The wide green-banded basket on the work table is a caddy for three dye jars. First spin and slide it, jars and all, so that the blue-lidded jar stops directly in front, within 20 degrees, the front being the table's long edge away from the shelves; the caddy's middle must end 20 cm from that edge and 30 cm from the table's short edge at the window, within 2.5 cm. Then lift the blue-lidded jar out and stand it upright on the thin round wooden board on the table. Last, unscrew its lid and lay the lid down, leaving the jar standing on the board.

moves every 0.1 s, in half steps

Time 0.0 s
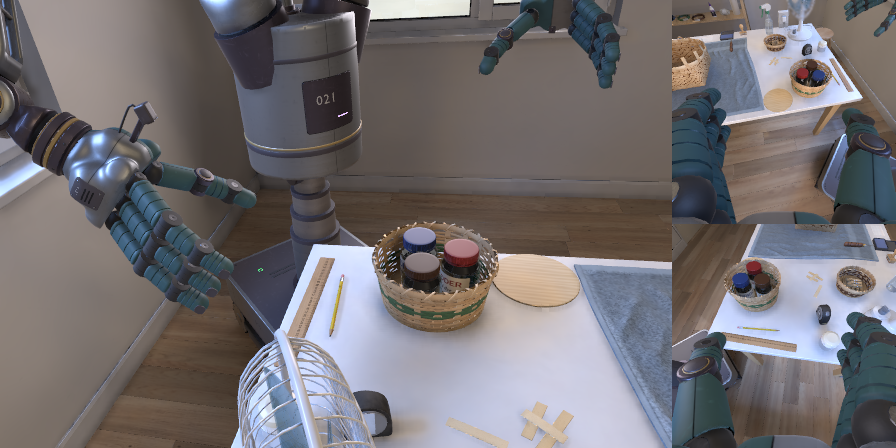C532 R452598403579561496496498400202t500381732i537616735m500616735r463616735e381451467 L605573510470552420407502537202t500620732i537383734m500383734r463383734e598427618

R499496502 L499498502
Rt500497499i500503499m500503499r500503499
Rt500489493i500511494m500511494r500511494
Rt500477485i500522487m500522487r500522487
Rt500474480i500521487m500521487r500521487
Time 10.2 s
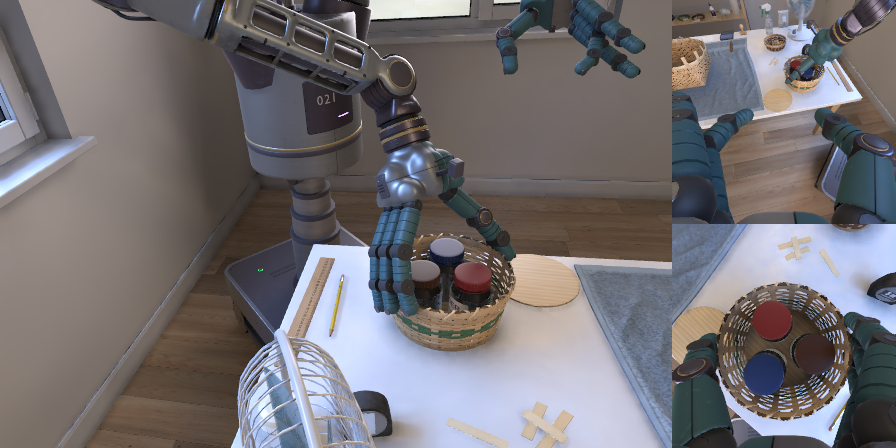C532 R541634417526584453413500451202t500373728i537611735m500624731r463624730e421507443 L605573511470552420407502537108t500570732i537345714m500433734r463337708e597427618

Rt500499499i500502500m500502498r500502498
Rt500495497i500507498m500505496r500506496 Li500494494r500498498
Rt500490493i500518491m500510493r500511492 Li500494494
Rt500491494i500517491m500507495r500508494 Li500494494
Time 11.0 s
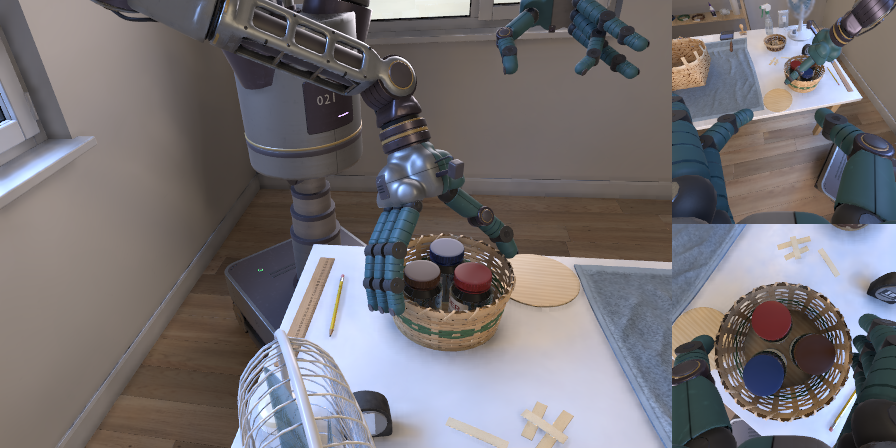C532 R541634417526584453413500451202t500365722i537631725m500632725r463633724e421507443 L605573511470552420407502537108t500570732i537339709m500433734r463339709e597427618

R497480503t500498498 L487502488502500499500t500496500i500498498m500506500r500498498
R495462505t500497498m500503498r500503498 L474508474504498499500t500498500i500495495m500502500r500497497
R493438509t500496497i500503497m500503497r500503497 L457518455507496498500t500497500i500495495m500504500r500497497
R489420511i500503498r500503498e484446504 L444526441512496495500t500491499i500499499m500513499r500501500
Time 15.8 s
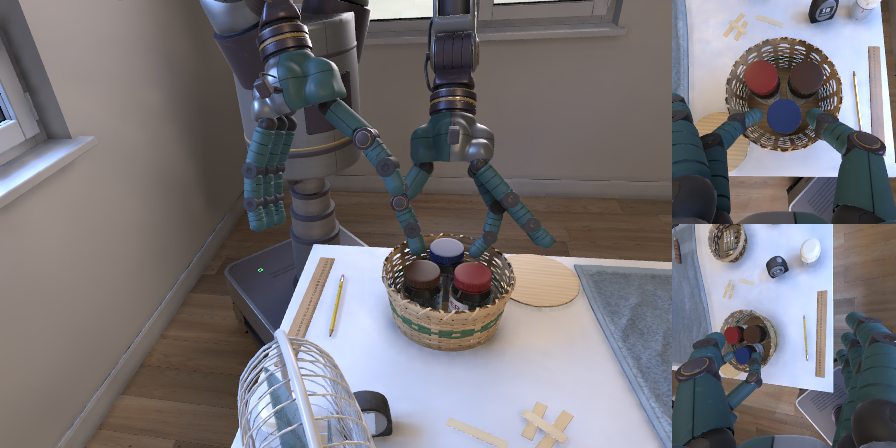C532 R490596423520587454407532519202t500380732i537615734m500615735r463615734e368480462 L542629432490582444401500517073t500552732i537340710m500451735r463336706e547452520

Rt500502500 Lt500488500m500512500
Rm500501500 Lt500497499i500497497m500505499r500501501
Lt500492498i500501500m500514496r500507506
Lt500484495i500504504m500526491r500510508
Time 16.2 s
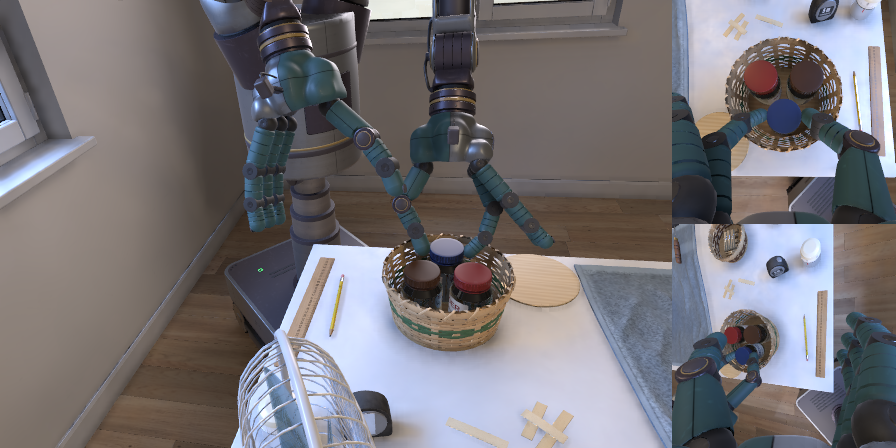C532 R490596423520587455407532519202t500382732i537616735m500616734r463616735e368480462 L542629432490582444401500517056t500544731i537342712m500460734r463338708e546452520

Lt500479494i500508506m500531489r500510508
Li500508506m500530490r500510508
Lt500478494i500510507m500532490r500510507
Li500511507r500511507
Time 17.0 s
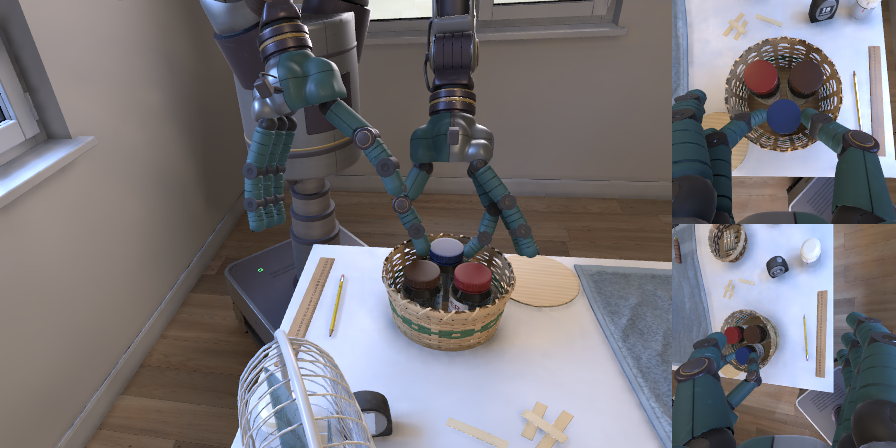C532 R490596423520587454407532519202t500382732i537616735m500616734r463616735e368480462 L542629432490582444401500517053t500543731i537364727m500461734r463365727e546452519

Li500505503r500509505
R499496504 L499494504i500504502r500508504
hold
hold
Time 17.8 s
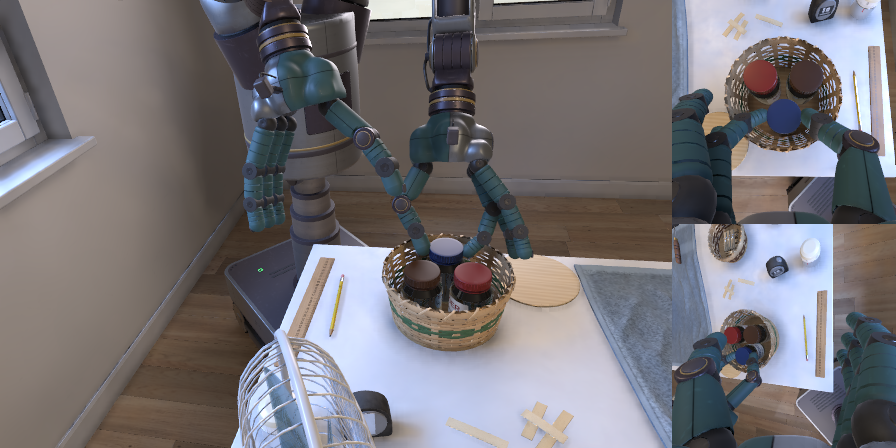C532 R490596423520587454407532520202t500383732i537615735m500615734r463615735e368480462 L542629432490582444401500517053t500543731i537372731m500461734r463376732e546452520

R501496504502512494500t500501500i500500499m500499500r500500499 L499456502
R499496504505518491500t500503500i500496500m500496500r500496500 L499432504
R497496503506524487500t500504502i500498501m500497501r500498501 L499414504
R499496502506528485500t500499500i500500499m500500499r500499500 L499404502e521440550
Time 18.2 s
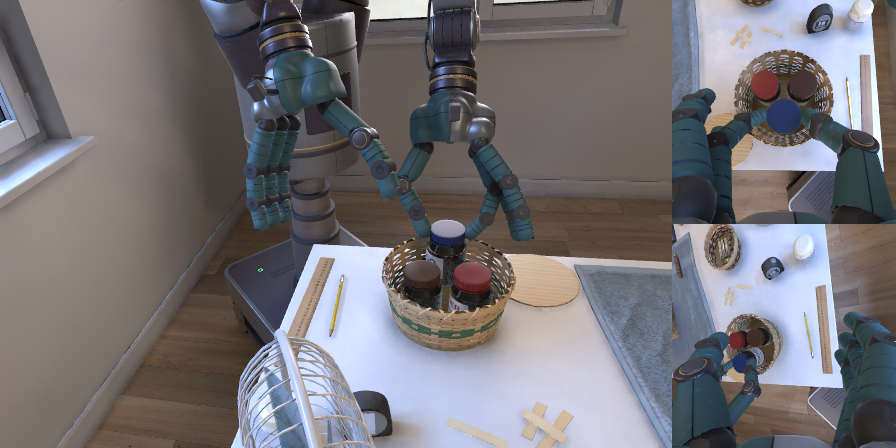C532 R490596423520587455413537532195t500387733i537611735m500610735r463611735e367483462 L542617432491582444401500517053t500543731i537375732m500461734r463376732e546442525

R501496504507530483500t500503499i500496499m500496499r500496499e490540497 L503402503e532444557
R501498502507530483500t500502498i500497499r500497499 L515404504e543448562
R501498502504532485500t500506499i500495500m500495500r500496500 L535418510500500500500e561464565
R501496502504532485500t500503499i500495500m500494500r500495500 L569450513500496500500
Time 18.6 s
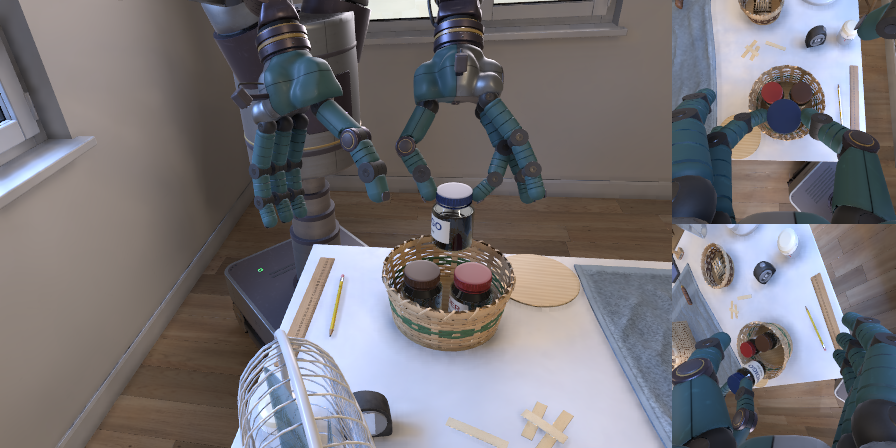C532 R490596423521587455428545553188t500390732i537608734m500606734r463608735e365490462 L545598433492582444401501516053t500543731i537375732m500461734r463376732e551429538

R503496505506530485500t500506500i500495500m500494500 L600480522501494502500
R501496502506530485500t500502500i500495500m500495500r500496500 L612496523499496504500
R501496502506530485500t500506500i500495500m500495500r500496500e496540499 L614502521498496501500
R499498502506530485500t500502500i500495500m500496500r500496500 L608518524498494501500
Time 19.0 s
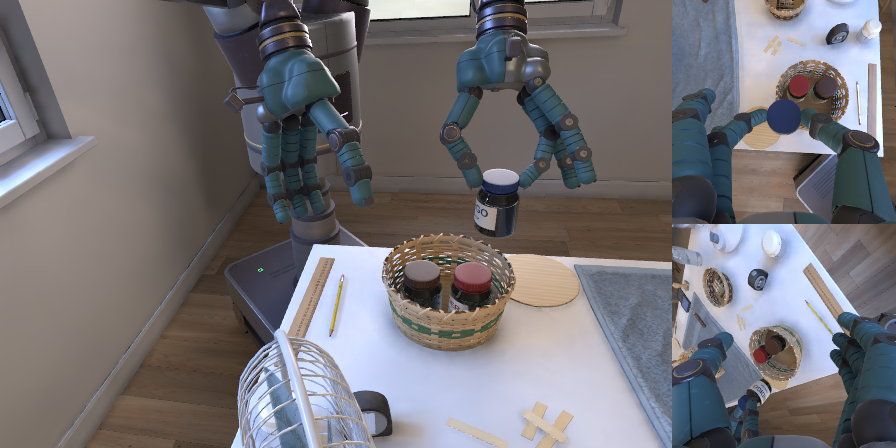C532 R490596423520587455448548570175t500395732i537600735m500599734r463601735e363496462 L567597437494583444401501512053t500543731i537375732m500461734r463376732e570432548

R498498501504530485500t500506500i500495500m500494500r500496500 L596536520
R499496502504528487500t500503500i500495500m500496500r500496500 L578564518499496502500
R501496502503524488500t500506500i500495500m500495500r500496500 L559580512e550576483
R501498502504516493500t500503500i500495500r500495500 L537582510e524570465
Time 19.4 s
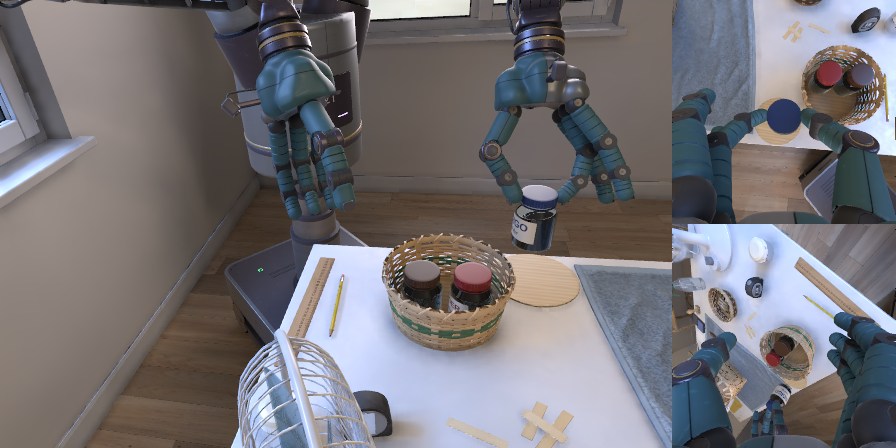C532 R490596423520587454469550581164t500401732i537594734m500593734r463596735e361503463 L584610439494583444400499510053t500543731i537375732m500461734r463376732e586446552

R499498502502510494500t500503500r500495500 L523570508e507556460
Rt500503499r500496500 L510550507e496540463
Rt500503499r500497500 L505528504e492526471
R501496504t500501500i500498500m500498500r500499500 L501510504e491514481
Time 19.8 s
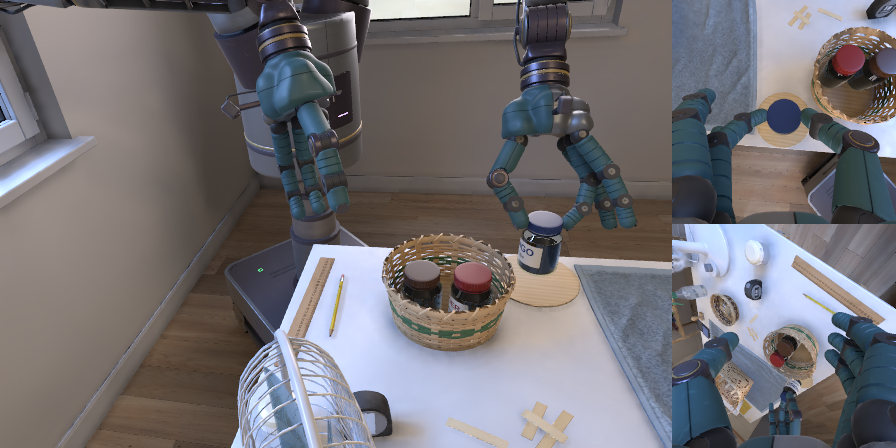C532 R490596423521587454474550583158t500405732i537591734m500591734r463591735e361504463 L587623440494582443400499510053t500543731i537375732m500461734r463376732e588455547

Rt500505501i500496501m500496501r500497501 Le493506488
Rt500502500i500499500m500499500r500499500 L499494504
Rt500501500i500501500m500501500
hold
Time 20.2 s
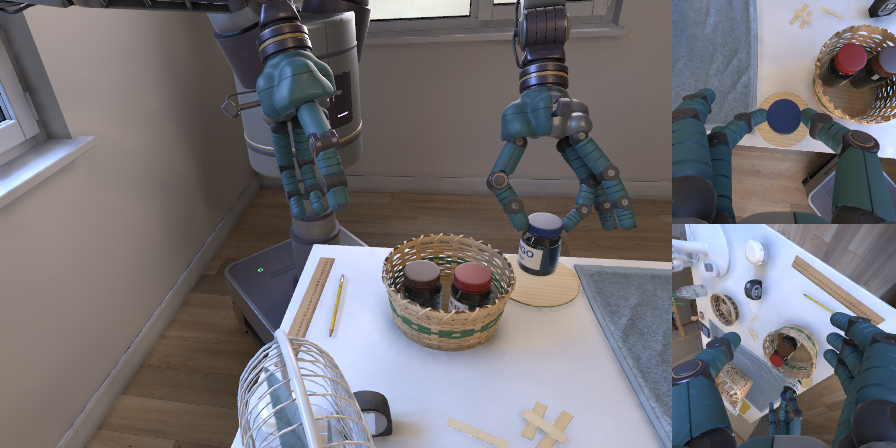C532 R490596423521587454474550583154t500407732i537589735m500589734r463590735e361504463 L587623440494582444400500510053t500543731i537375732m500461734r463376732e587454546

hold
L499496502
hold
hold
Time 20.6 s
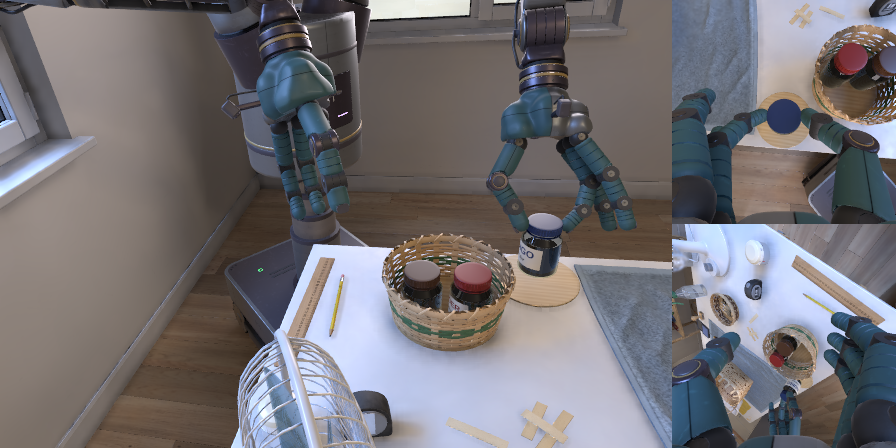C532 R490596423521587454474550583155t500407732i537590735m500590734r463590735e361504463 L587623440494582444400500509053t500543731i537375732m500461734r463376732e587454545

L499494504
hold
hold
L499500504e505514497
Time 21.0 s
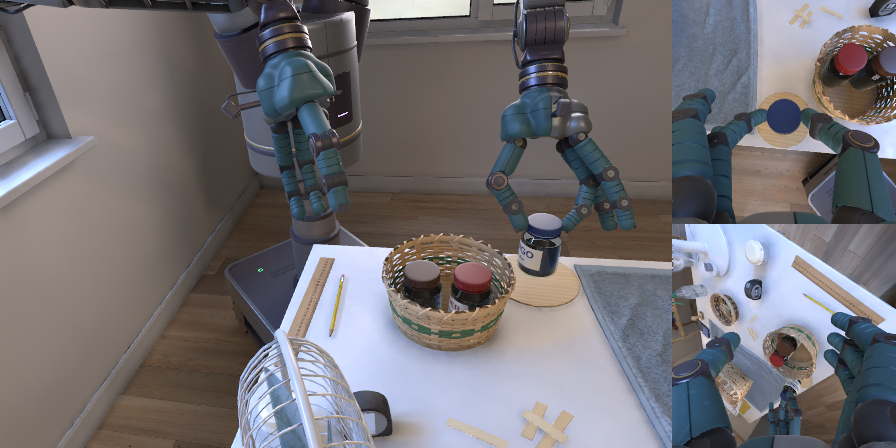C532 R490596423521587454474550583155t500407732i537590735m500590734r463590735e361504463 L587623440495582444400500509053t500543731i537375732m500461734r463376732e587454545

L501510504e504520493
L501516504e503524488
L501518502e504524487
L501516504e502522486
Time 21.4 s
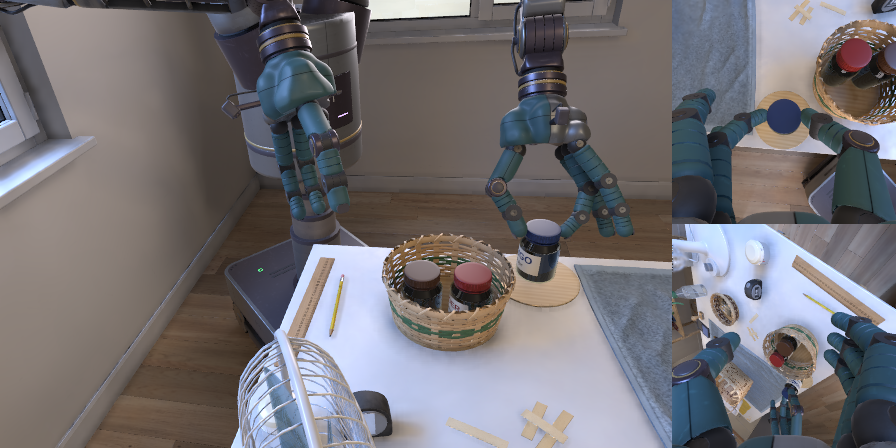C532 R490596423521587454474550583155t500407732i537590735m500590734r463590735e361504463 L587627440494582444400500510053t500543731i537375732m500461734r463376732e587457544

L501516504t500481495m500529491e501520488
L499510504t500491498m500513497e500516492
L499500502t500501500m500500501e501510496
Lt500501500m500499500e502508499
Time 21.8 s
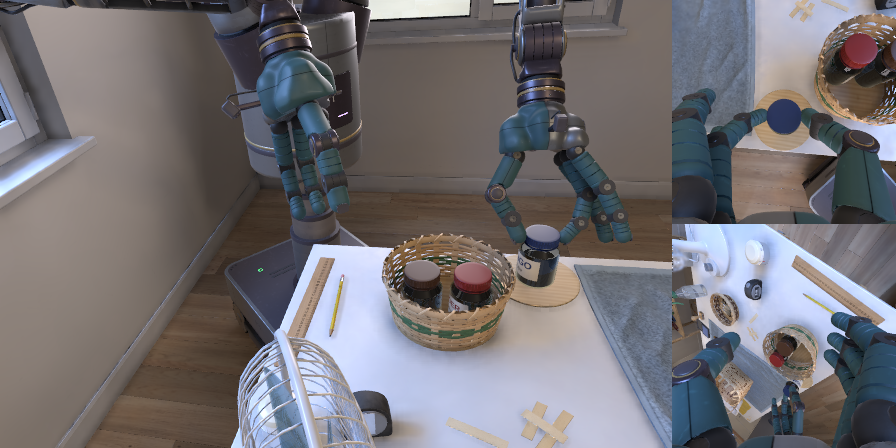C532 R490596423521587454474550583155t500407732i537590735m500590734r463590735e361504463 L587630440494582443400500509055t500544731i537375732m500460734r463376732e586459542

Lt500502500m500499500
Lt500502500m500498500
Lt500503500m500497500
Lt500506500i500481490m500493500r500481490
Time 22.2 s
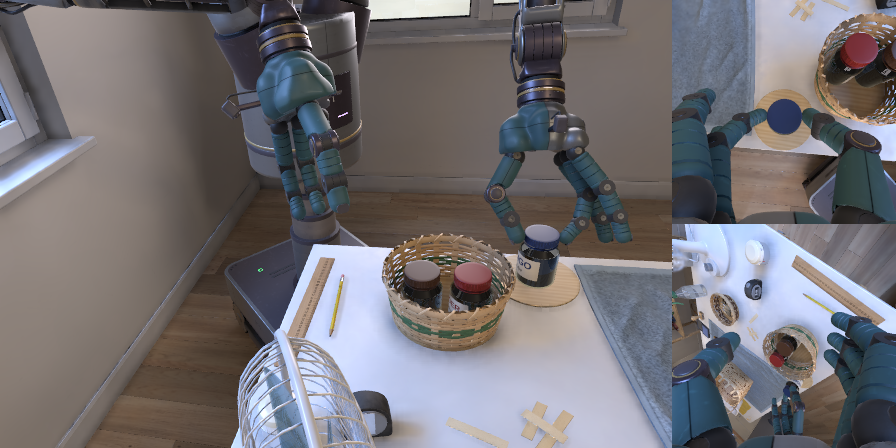C532 R490596423521587454474550583155t500407732i537590735m500590734r463590735e361504463 L587630440495582444400500509060t500546731i537375732m500458734r463376732e586459542

Li500475486m500495500r500478488
Lt500503500i500476485r500478487
Li500481486m500499500r500480486
Li500485488r500483488
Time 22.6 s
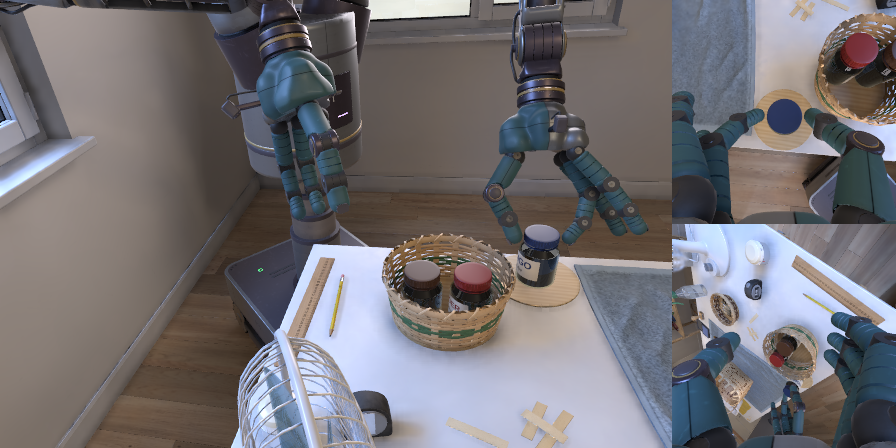C532 R490596423521587454474550583155t500407732i537590735m500590734r463590735e361504463 L587630440495582444400500509070t500551731i537347716m500453735r463349717e586459542

Li500489491r500487490
hold
Lr500498498
Rt500501500i500499500m500498500r500499500 Lt500501501m500498500
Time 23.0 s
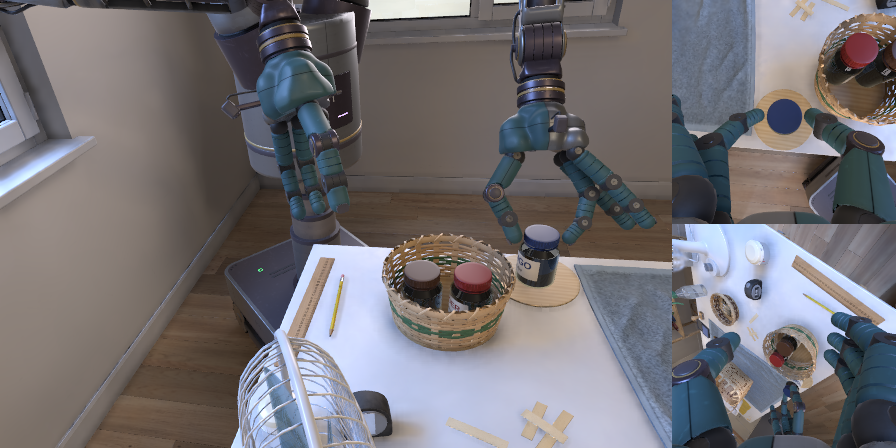C532 R490596423521587454474550583155t500407732i537590735m500590734r463590735e361504463 L587630440495582444400500509070t500551731i537337707m500453735r463337707e586459542

R507496504502504501500t500502500 L499498504496500501500t500503501i500499499m500496500e506510500
R519498505504510499500t500501500m500499500 L501500504489500501500t500501500m500498500r500499499e505516495
R539502509507518498500t500504500i500495500m500496500r500495500 L502504507479500500500t500505500m500495500
R557506512507524496500t500505500i500497500r500497500e576538457 L500506508470500502500t500501500m500499500e516536496
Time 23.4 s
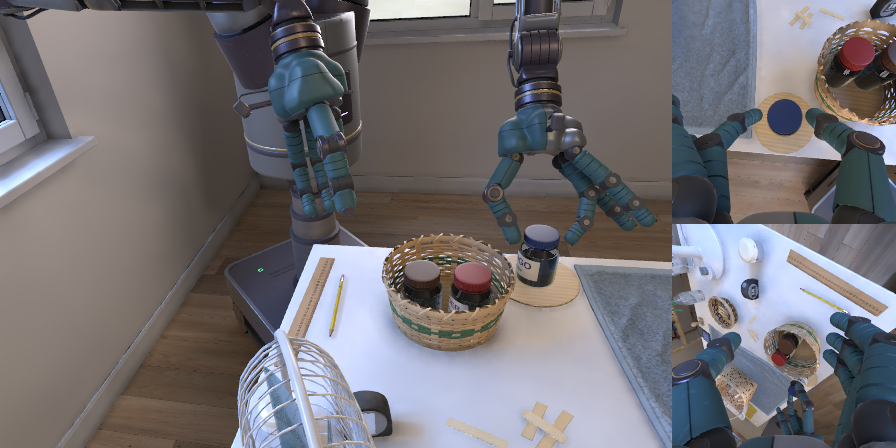C532 R495597424518588456483547587149t500409732i537587735m500587734r463587735e367506459 L587630440494576436400500510077t500554732i537336706m500448735r463336707e586460541

R567506512509530496500t500499500i500499500m500499500r500499500e592544453 L499510510465500505500t500506500m500494500
R573508514512534495500t500503500i500496500m500495500r500496500 L501512511461500506500t500506500m500495500
R577506515512536495500i500495500m500494500r500495500 L499516510459500505500m500495500
R577508515512536495500t500505500i500495500r500495500 L497522510459500505500
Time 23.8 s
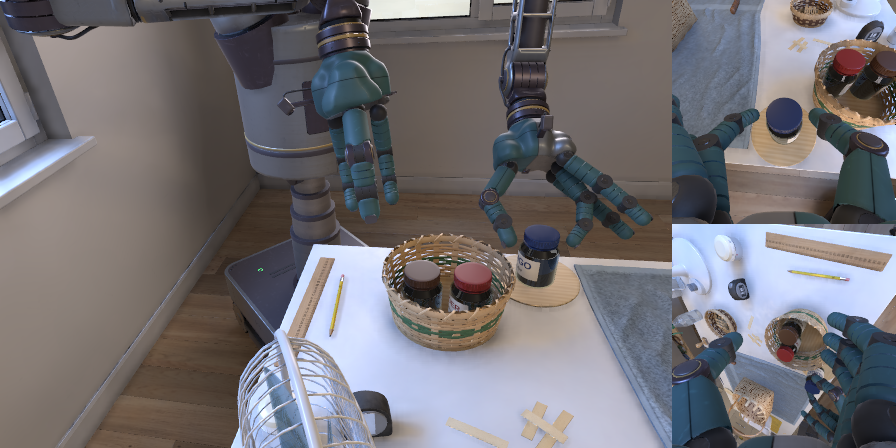C532 R510599427511591461508539592141t500412732i537583735m500582734r463583735e386514450 L587633441492557418400501510087t500559732i537336706m500443734r463336707e594473542

R575508515512534495500t500509500i500495500m500494500r500495500e603538473 L498526508459500505500
R575508513510534494500t500504500i500495500m500495500r500495500e597542479 L500530506457500505500
R575508513510534493500t500508500i500495500m500494500r500495500e596538485 L498532506459500505500
R575508513510534493500t500502500i500495500m500495500r500495500e596532489 L498532506463498506500
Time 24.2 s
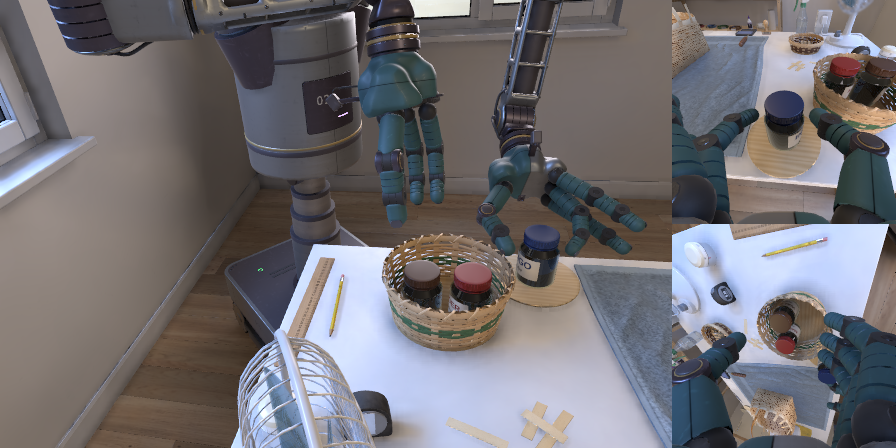C532 R526602429506594467533529590128t500419732i537577734m500576734r463577734e407522446 L587639441491532406400501510088t500560732i537336706m500443734r463336707e603498547

R573508512510534493500t500507500i500495500m500495500r500495500e591532494 L498526506469498506500
R572508512510534493500t500503500i500495500m500495500r500495500e590528498 L496518505478500504500t500499500m500501500
R572508512510534493500t500508500i500495500m500495500r500495500e582530502 L497508503487500501500t500497500i500501501m500504500r500501501
R573508514510534493500t500503500i500495500m500495500r500495500e579530506 Lt500499500i500499500m500501500r500500499
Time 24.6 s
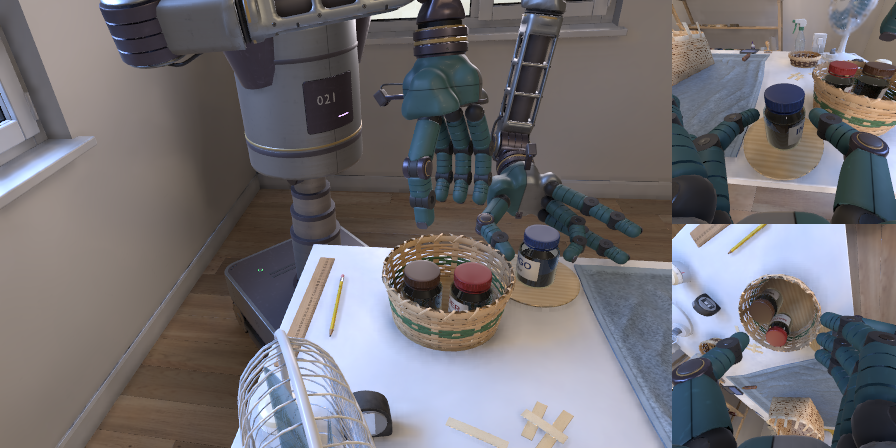C532 R539604431502597474554521582119t500423732i537572734m500570734r463572734e426528445 L587642442491519402400500510087t500559732i537336707m500444734r463336707e605516550

R572508512510534493500t500508500i500495500m500495500r500495500e581528508 Lt500495500m500505500r500500499
R572508512510532493500t500503500i500495500m500496500r500495500e576526511 L499496502t500493499i500504503m500511498r500503503
R572508512511532491500t500504500i500495500m500495500r500495500 Lt500499500i500501501m500501500r500499500
R572508512509534490500t500504500i500495500m500496500r500495500 Lt500496500i500497497m500502500
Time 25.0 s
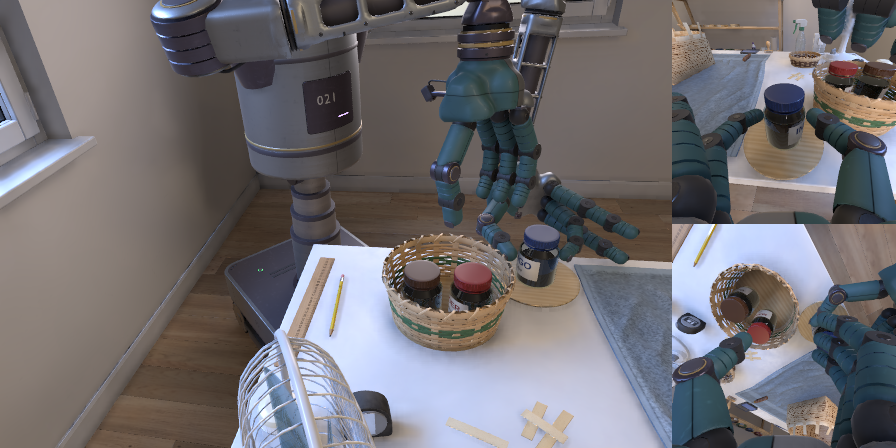C532 R557607434500599484576510564107t500429732i537566734m500564734r463566734e443532447 L587642442491519402400500509076t500554732i537341711m500450734r463336707e605516550

R572510512508534492500t500505500i500495500m500495500r500495500 Lt500496500m500503501r500499499
R573510512508534492500t500505500i500495500m500495500r500495500 Lt500494500
R572510510510534493500t500505500i500495500m500495500r500495500e570524524 Lt500490500m500504500
R572514510510534493500t500506500i500495500m500495500r500495500 Lt500500501m500499500
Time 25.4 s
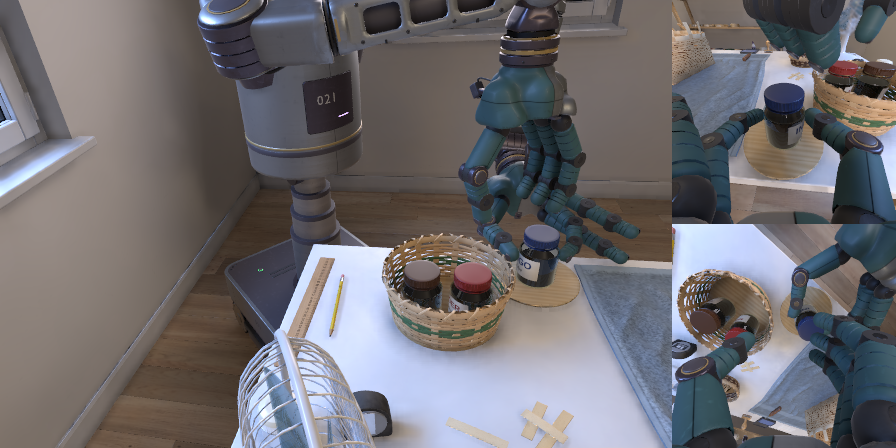C532 R573610437500600494591502542096t500435732i537560734m500559734r463560734e459535451 L587642442491519402400500509068t500549732i537340710m500453735r463336707e605516550

R568518509507532496500i500495500m500495500r500495500 Lt500491498i500498498m500516496r500504504
R564518509507530498500t500505500i500495500r500496500 Lt500481495i500503502m500533491r500510508
R550514508505522497500t500505500i500497500r500497500 Lt500472491i500508506m500544485r500510508
R534508503503516497500t500504499i500498500m500498500r500498500 Lt500473492i500509507m500542486r500510508
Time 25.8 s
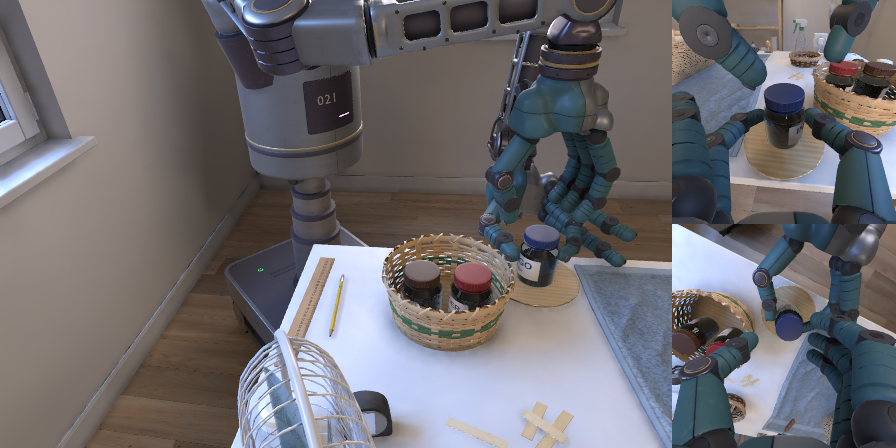C532 R584614439499600500597501525087t500440732i537555735m500555734r463556735e475536457 L588642442491519402400500509065t500548732i537349717m500455734r463345714e605516550

R516502500t500509499i500495500m500495500r500495500 Lt500471492i500506504m500543486r500510507
R504498499497502497500t500501500i500499500m500500501r500499500 Li500503502r500511507
R496496499497500497500m500501500 Li500501500r500511507
Rt500498500i500502500 Li500498499r500511507
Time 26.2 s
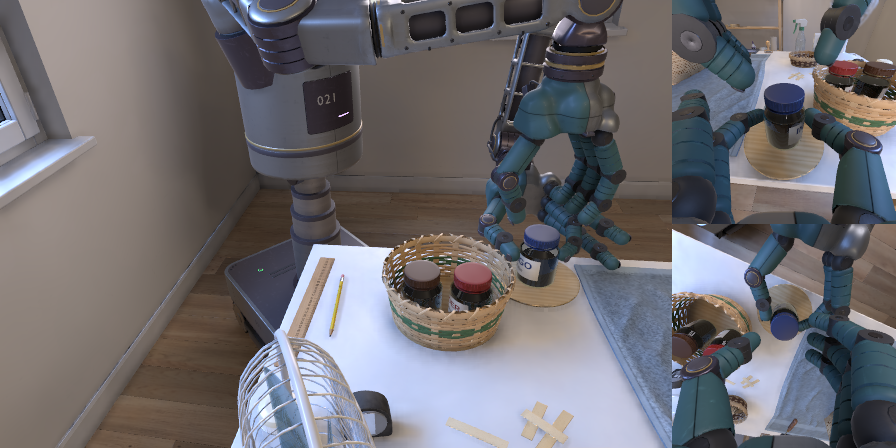C532 R587615439499600500598501521082t500443732i537554735m500554735r463554735e477536458 L588642442491519402400500509064t500548732i537362727m500455734r463359724e605516550

Rt500499500r500501500 Lr500511506
Lr500511506
Li500497498r500508504
R494498498 L496496499r500508504
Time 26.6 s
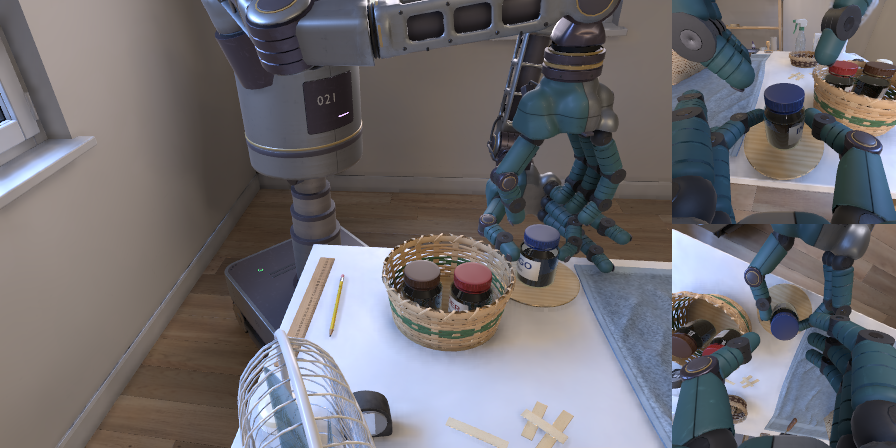C532 R587615439500600500598500521083t500443732i537554735m500554734r463554735e476537458 L588642442491519402400500509064t500548732i537360725m500455734r463371730e606516550

hold
hold
L496496501
hold
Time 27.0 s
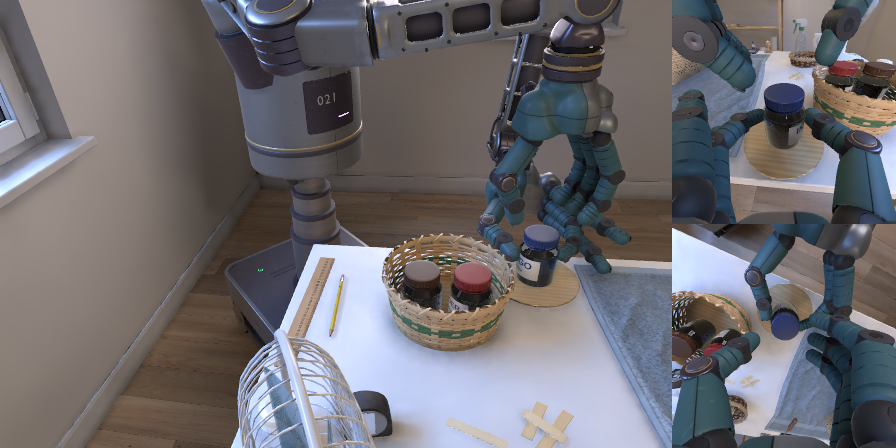C532 R586615439500600500598500521083t500443732i537554735m500554734r463554735e476537458 L587642442491519402400500509064t500548732i537360726m500455734r463375732e605516550

hold
R498506501
R497520503
R497530503
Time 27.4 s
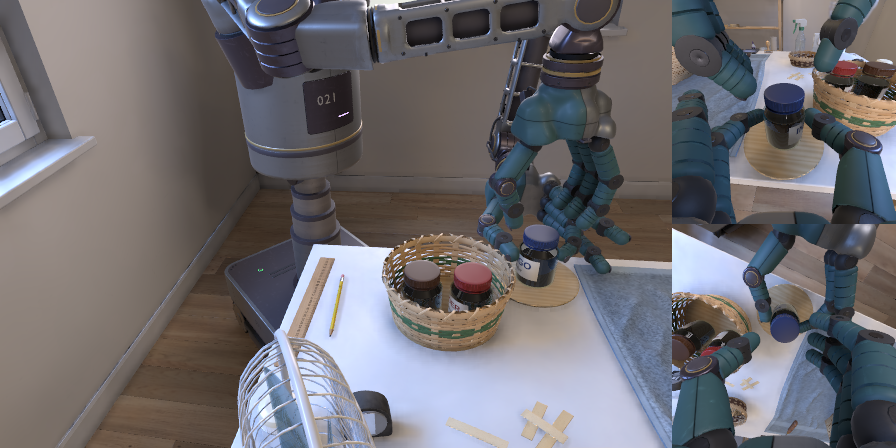C532 R586619439500600500598500521083t500443732i537554735m500554734r463554735e476538458 L587642442491519402400500509064t500548732i537360726m500455734r463375732e605516550

R498532501t500502500i500498500m500498500r500498500
R498530501t500504500
R498528501t500502500r500498500
R498522501t500503500i500498500m500498500r500498500
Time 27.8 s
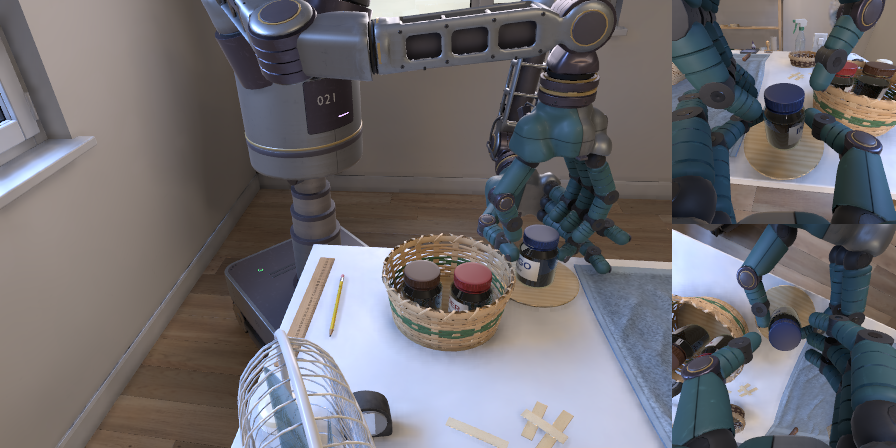C532 R586625439500600500598500521080t500445732i537553735m500553734r463553735e476541459 L587642442491519402400500509064t500548732i537360726m500455734r463375732e605516550

R498518501t500509498i500495499m500495499r500495499e504520509
R498508501t500502500i500499500m500499500r500499500e504514507
Rt500499500i500499500m500499500
Rt500497501
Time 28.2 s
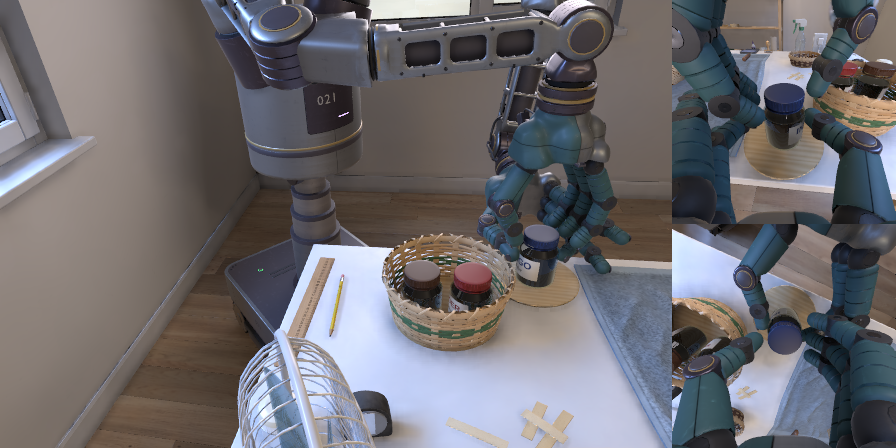C532 R586628439500600500598500521074t500448731i537551734m500551734r463551735e476543460 L587642442491519402400500509064t500548732i537360726m500455734r463375732e605516550

Rt500502500i500498500m500498500r500497500
Rt500509500i500492500m500492500r500491500
Rt500511500i500488500m500489500r500488500
Rt500511500i500488500m500489500r500488500
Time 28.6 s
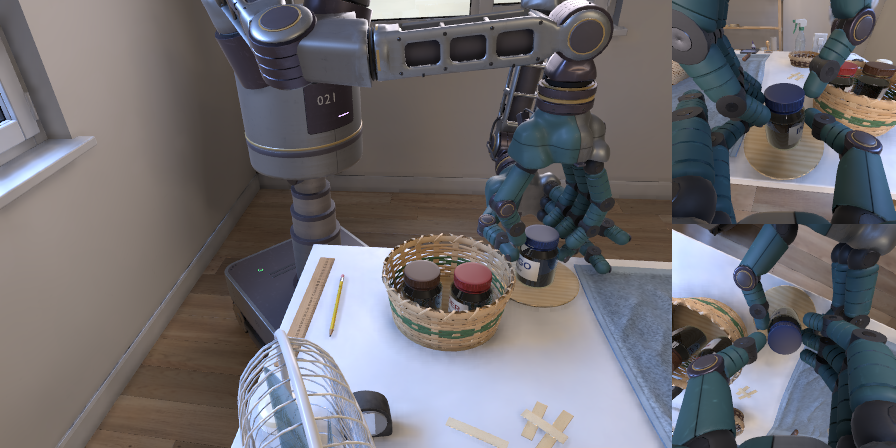C532 R586628439500600500598500521061t500454732i537544734m500544734r463543735e476543460 L587642442491519402400500509064t500548732i537360726m500455734r463375732e605516550

Rt500511500i500488500m500501500r500488500
R496498501t500499500i500489500r500488500
Ri500488500r500488500
Ri500488500r500488500
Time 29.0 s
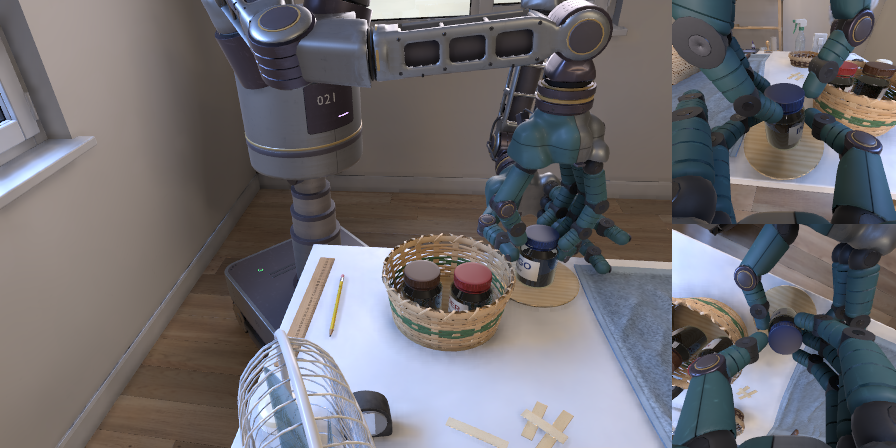C532 R586628439500600500598500521060t500457732i537527734m500545734r463527735e476543460 L587642442491519402400500509064t500548732i537360726m500455734r463375732e605516550

Rt500505499i500500499m500498500r500499500
Rt500517496i500497498m500492499r500496498
R498496501t500528492i500493496m500486497r500492495
Rt500528490i500490496m500484496r500488495
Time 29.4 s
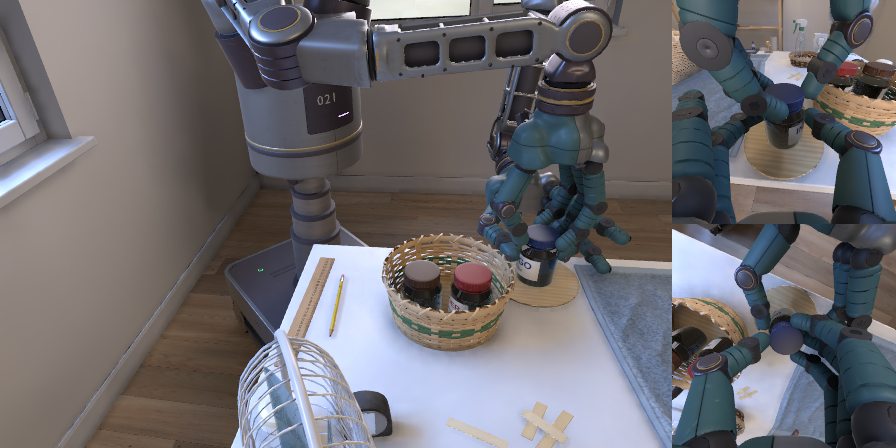C532 R586628439500600500598500521055t500461731i537523732m500545735r463523733e475543460 L587642442491519402400500509064t500548732i537360726m500455734r463375732e605516550

Rt500527491i500491497m500481496r500489496
hold
Ri500493498
hold
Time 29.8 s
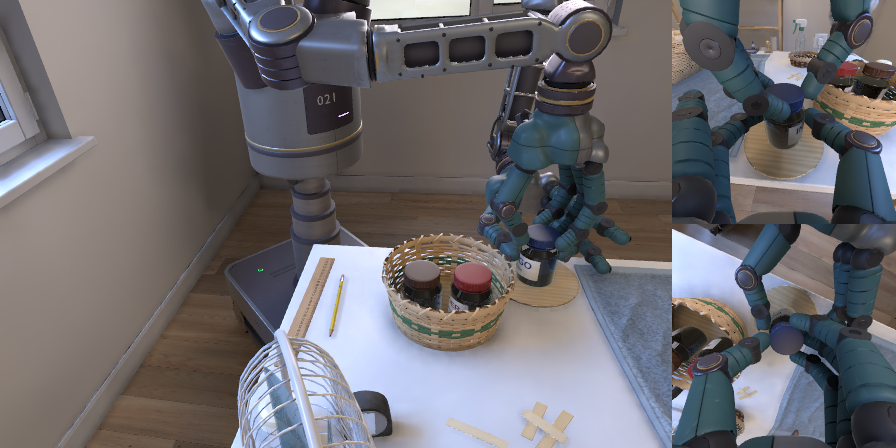C532 R586628439500600500598500521054t500462731i537522732m500545735r463523733e475543460 L587642442491519402400500509064t500548732i537360726m500455734r463375732e606516550

hold
R499494502500484500500
R499494502500466500500
R499494502500446500500
